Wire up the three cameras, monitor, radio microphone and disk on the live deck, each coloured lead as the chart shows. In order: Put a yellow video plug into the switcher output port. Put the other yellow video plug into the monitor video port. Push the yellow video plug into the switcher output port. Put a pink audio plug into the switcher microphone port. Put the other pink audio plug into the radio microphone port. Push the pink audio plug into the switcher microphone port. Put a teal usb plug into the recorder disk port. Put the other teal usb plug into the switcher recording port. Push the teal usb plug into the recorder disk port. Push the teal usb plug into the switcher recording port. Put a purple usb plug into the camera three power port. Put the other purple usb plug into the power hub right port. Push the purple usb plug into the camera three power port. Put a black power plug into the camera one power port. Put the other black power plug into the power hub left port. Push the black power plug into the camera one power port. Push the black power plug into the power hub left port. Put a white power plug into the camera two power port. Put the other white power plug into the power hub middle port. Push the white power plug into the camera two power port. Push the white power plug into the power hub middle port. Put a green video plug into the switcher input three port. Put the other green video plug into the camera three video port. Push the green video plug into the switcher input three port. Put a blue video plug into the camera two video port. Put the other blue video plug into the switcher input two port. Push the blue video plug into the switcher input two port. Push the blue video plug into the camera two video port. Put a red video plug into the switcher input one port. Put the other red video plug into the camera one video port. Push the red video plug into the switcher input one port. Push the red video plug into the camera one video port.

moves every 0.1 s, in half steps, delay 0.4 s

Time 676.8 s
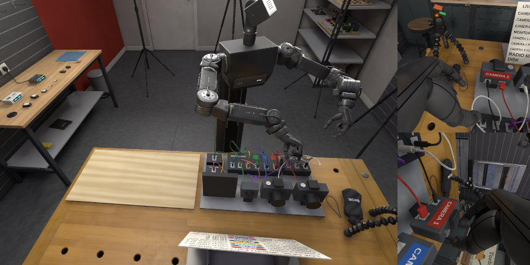C543 R594683402492565425599500490014t513520604i513558605m506536562r492534555l482533549e501636447 L639664425440579485460488591029t512489604i513432605m506464563r492467556l482468550e681653521

R366450533518512496500 L557492586500492500500
R368452531518510498500 L547492576500492500500
R372454531518510498500 L538492562
R386458527516508498500 L524494542
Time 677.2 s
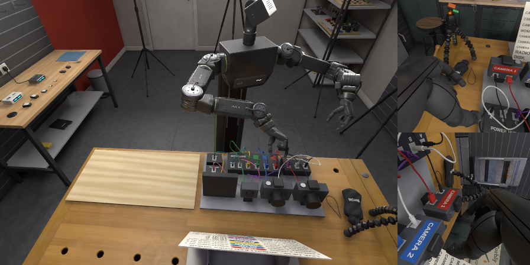C543 R576677406490571430599500486028t512511604i513568605m506536562r492534555l482533549e485631451 L646663437441579482456488589029t512489604i513432605m506464563r492467556l482468550e686649535

R406466523514508498500 L512496522502498500500
R440476516
R468488508
L502500502500500500500
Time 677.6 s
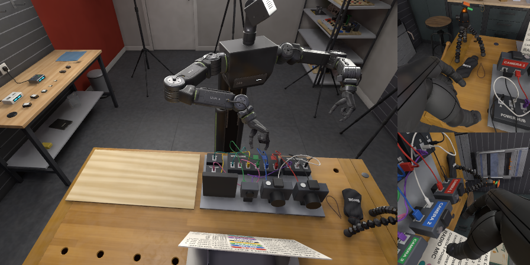C543 R556669411488577437598500481029t512511604i513568605m506536562r492534555l482533549e466625461 L654662450442579478452488587029t512489604i513432605m506464563r492467556l482468550e689640551

R496498502
hold
hold
hold
